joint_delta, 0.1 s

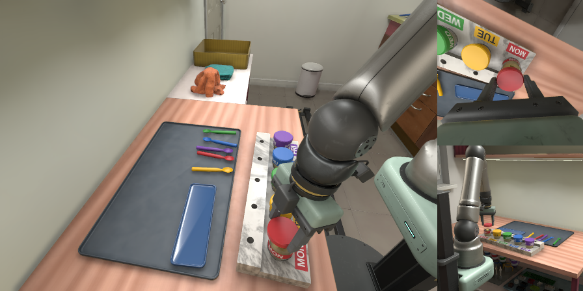R joints -16 20 13 118 -9 35 10, 453 208 110, 13 5 -99, -42 91 -1, 59. Torso joints 475. Base. Camera 549 442 491, 10 -77 -63, -99 -13 1

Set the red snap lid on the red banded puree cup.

R495505498511497485507496 B500500500
